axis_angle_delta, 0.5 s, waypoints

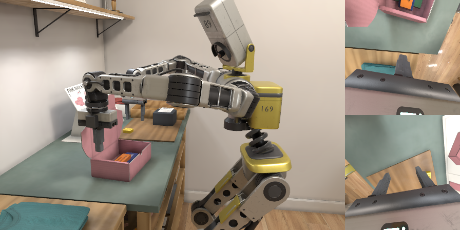R 490 -210 119, 0 0 -100, 97 -26 0, 69. L 504 323 163, 0 0 -100, -98 20 0, 0. Base. Camera 220 1199 499, 6 -97 -25, -100 -6 1

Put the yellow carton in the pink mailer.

right position: 5.9 -10.8 -1.2; rotation: -0.13 -0.12 -0.98 2.9
left position: 0.0 0.0 0.0; rotation: 0.36 0.93 -0.03 0.1
base: 0.0 0.0 0.0
